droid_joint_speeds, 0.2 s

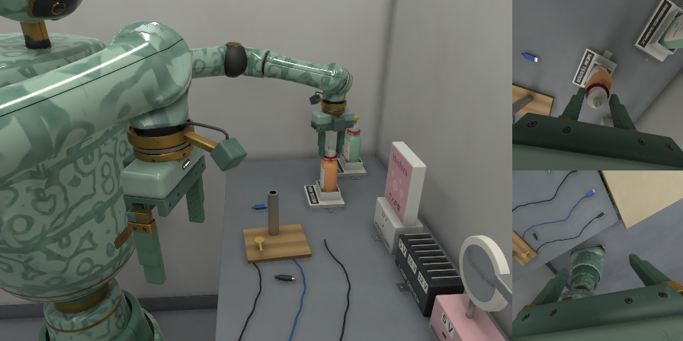R joints 118 52 -91 120 -112 120 -152, 400 -216 344, 0 0 -100, 0 -100 0, 110. L joints 93 59 -95 66 121 -97 -24, 538 493 161, -1 1 -100, 87 50 0, 45. Torso joints 316. Base. Camera 599 -565 637, -23 86 -46, 97 25 -3

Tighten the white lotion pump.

[-0.01, 0.00, 0.00, 0.00, 0.00, -0.01, 0.01, 0.00, 0.21, -0.03, -0.40, -0.03, 0.14, 0.20, 1.86, 0.59, 0.005, 0.000, 0.000, 0.00]
